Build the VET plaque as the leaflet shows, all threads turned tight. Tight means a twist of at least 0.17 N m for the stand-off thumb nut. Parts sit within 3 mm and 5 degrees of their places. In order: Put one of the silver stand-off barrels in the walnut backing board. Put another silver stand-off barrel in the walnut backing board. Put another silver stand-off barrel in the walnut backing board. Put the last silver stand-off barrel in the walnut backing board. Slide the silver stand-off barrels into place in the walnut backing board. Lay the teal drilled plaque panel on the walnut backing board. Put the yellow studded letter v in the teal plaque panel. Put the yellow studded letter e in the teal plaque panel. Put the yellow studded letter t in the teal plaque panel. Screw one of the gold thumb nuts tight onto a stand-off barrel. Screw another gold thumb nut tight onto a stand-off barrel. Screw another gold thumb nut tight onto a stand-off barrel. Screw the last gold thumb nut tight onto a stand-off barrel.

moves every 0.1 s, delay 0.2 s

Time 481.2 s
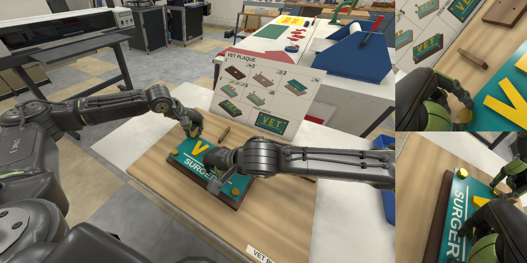C544 R515614320500600500440500580020t515523624i515571625m506544575r490540566l479539560e603551280 L499611365500600500420500440005t502468625i529442625m507455570r490459562l478460556e409562324

Lt512507500i489493500
Rt502503501 Lt516506500i486494500
Lt513502499i490498499
Lt506496499i495504499
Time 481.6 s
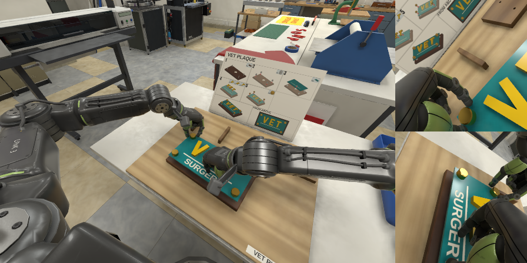C544 R515614320500600500440500580020t515522624i515571625m506544575r490540566l479539560e603551280 L499611365500600500420500440012t505472625i525436625m507455570r490459562l478460556e409562324

Lt502490498i500510498
Rt502502500 Lt500488498i501513498
Lt498489498i502512498
Lt497490498i502512497
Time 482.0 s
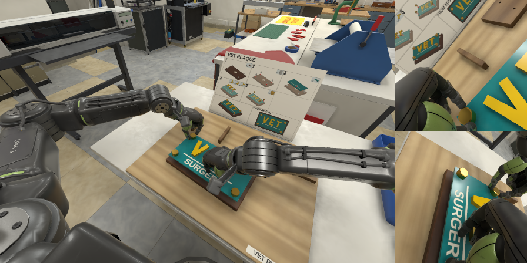C544 R515614320501600500440501580019t515523625i515571625m506544575r490540566l479539560e603551280 L499611365500600500420500440012t517472624i515436625m507455570r490459562l478460556e409562324

Lt496489497i503512496
Lt495488497i504512496
Lt495487497i505512496
Lt496486498i505513497
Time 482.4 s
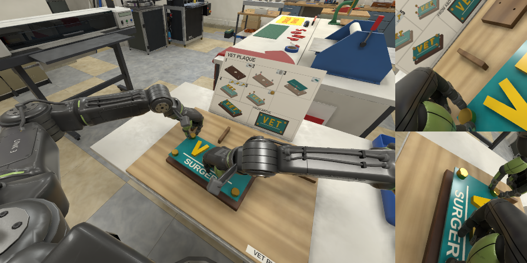C544 R515614320500600500440500580019t515523624i515571625m506544575r490540566l479539560e603551280 L499611365500600500420500440010t515471625i516437625m507455570r490459562l478460556e409562324

Lt497485498i503513497
Lt499485498i502513497
Li500513496
Lt497497499i503502499
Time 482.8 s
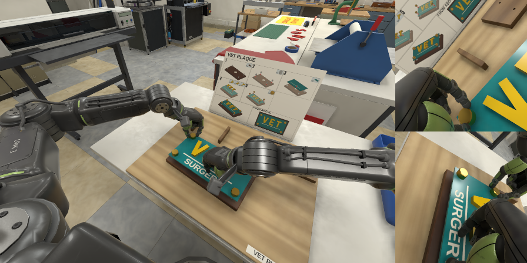C544 R515614320501600500440500580019t515523624i515571625m506544575r490540566l479539560e603551280 L499611365500600500420500440007t507469625i524440626m507455570r490459562l478460556e409562324

Lt496500500i504498500
Ri500502501 Lt497502500i503497500
Lt501504500i498495500
Lt508507500i491493500
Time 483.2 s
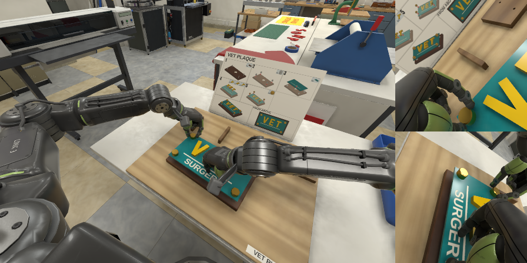C544 R515614320501600500440500580020t515523624i515571625m506544575r490540566l479539560e603551280 L499611365500600500420500440004t502467625i530442625m507455570r490459562l478460556e409562324

Ri500502500 Lt514507500i486493500
Lt514505500i487496500
Lt509499499i493502499
Rt502502500 Lt504492498i499509498
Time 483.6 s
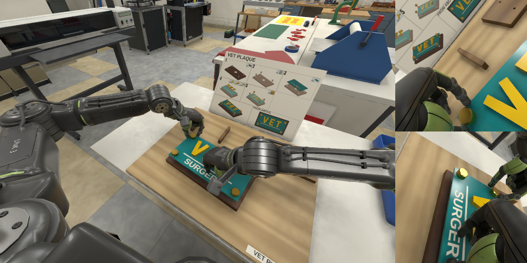C544 R515614320500600500440500580020t515523625i515570626m506544575r490540566l479539560e603551280 L499611365500600500420500440014t508473625i522434625m507455570r490459562l478460556e409562324

Lt501487498i502513498
Lt498489498i502512498
hold
Lt496489498i502512497
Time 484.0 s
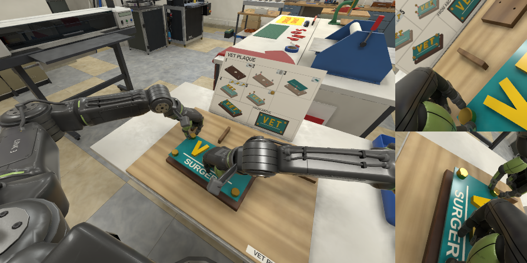C544 R515614320500600500440500580020t515522624i515571625m506544575r490540566l479539560e603551280 L499611365500600500420500440011t517472624i516436625m507455570r490459562l478460556e409562324

Li503512496
Lt496488497i505512496
Lt496487497i505513496
Lt496486497i504513496
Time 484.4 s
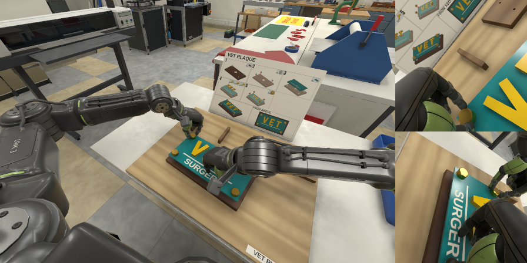C544 R515614320500600500440500580020t515523624i515571625m506544575r490540566l479539560e603551280 L499611365500600500420500440011t514471625i517437626m507455570r490459562l478460556e409562324

Lt498485498i502513497
Li500513496
Lt496496500i502503500
Lt496499500i504500500
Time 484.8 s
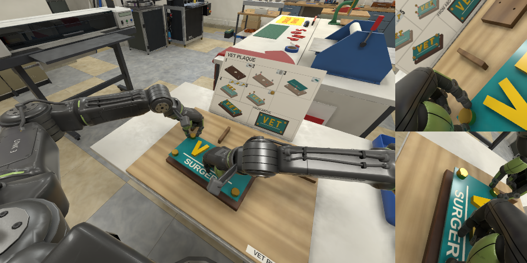C544 R515614320500600500440500580020t515523624i515571625m506544575r490540566l479539560e603551280 L499611365500600500420500440006t506469625i525440625m507455570r490459562l478460556e409562324

Lt495500500i504498500
Lt499503499i501497499
Lt506506500i494494500
Lt513507500i488493500
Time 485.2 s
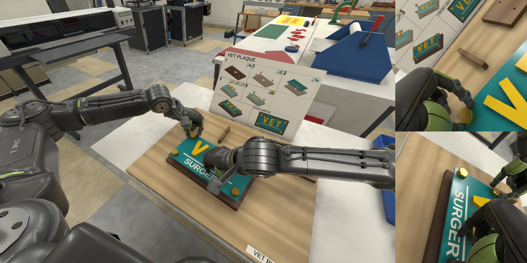C544 R515614320500600500440500580020t515523624i515571625m506544575r490540566l479539560e603551280 L499611365500600500420500440005t501468625i530441625m507455570r490459562l478460556e409562324

Lt515506500i486495500
Rt502503501 Lt511501499i491499499
Ri500502501 Lt505495499i496506499
Lt502489498i501511498
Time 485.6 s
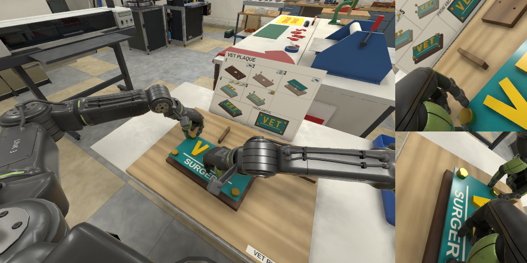C544 R515614320500600500440500580020t515522624i515571625m506544575r490540566l479539560e603551280 L499611365500600500420500440015t512474625i519434625m507455570r490459562l478460556e409562324

Lt501488498i502513498
Rt501503500 Lt498489498
hold
Lt497490498
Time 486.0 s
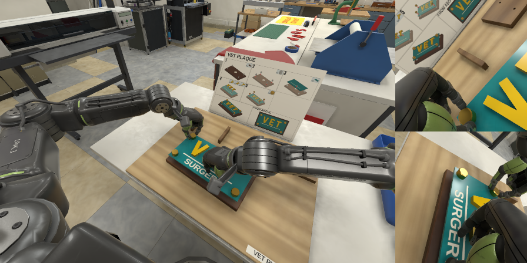C544 R515614320501600500440500580019t515523625i515571626m506544575r490540566l479539560e603551280 L499611365500600500420500440011t517471624i516437625m507455570r490459562l478460556e409562324

Rt501502500
Ri499501500 Lt497489497i502511496
Li503512496
hold
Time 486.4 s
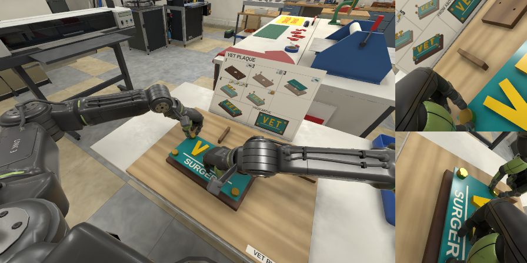C544 R515614320500600500440500580019t515523625i515571626m506544575r490540566l479539560e603551280 L499611365500600500420500440010t515471625i516437626m507455570r490459562l478460556e409562324

Lt498489497
Li502511496
Ri500501500 Lt499501500i502499500
Lt499504500i502496500
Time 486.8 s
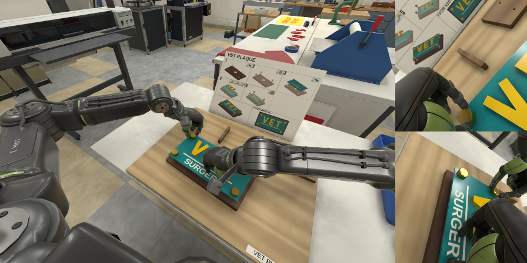C544 R515614320500600500440500580019t515523625i515571625m506544575r490540566l479539560e603551280 L499611365500600500420500440010t512471624i518437625m507455570r490459562l478460556e409562324

Rt502502499 Li500496500
Lt501503500i498498500
Rt502502500 Lt504502500i496499500
Lt506501500i495499500
